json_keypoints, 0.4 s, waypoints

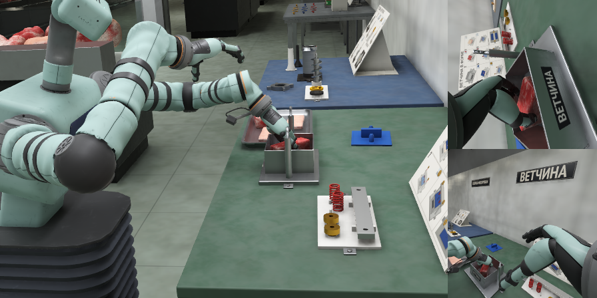R 476 -45 332, 11 73 -67, 90 21 38, 81, tips 13 -10 103, 18 89 104, 3 90 105. L 613 244 61, 38 42 -82, -65 76 9, 23, tips 13 -15 104, 13 -64 105, 5 -36 56. Base. Camera 664 -1268 558, -14 94 -31, 99 13 -6
{"right": {"points": [463.1, -133.4, 412.0, 431.2, -56.0, 312.4, 521.6, -34.5, 351.0], "thumb": [12.6, -10.3, 103.3], "index": [17.8, 89.0, 104.3], "middle": [3.4, 89.6, 105.3]}, "left": {"points": [568.1, 193.8, 160.4, 599.7, 260.4, 63.4, 627.2, 228.1, 59.5], "thumb": [13.0, -14.9, 104.2], "index": [13.0, -63.6, 105.2], "middle": [5.1, -36.4, 55.9]}, "base": [0.0, 0.0, 0.000]}

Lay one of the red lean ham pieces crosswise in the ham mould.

{"left": {"points": [568.1, 193.4, 188.6, 604.6, 254.3, 90.8, 622.4, 233.4, 88.3], "thumb": [13.7, -26.1, 102.3], "index": [13.9, -53.2, 103.4], "middle": [5.1, -36.4, 53.9]}}
